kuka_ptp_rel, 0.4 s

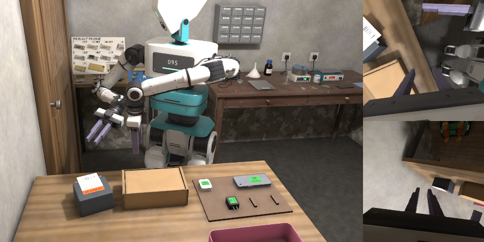R joints -4 47 -36 135 -29 -59 55, 484 -226 125, 95 0 -31, -7 97 -21, 26. L joints 103 4 -112 73 -63 76 -11, 466 -19 136, -13 -4 -99, -95 -29 14, 57. Torso joints 396. Base. Camera 1514 541 818, -85 -30 -43, -35 93 4

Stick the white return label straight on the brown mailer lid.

R: PTP_REL {A1 4.96, A2 2.68, A3 -4.02, A4 -5.66, A5 -2.16, A6 7.24, A7 -8.20}
L: PTP_REL {A1 1.71, A2 11.13, A3 -1.27, A4 8.60, A5 -3.39, A6 -4.87, A7 1.23}
L: GRIP(17.4)
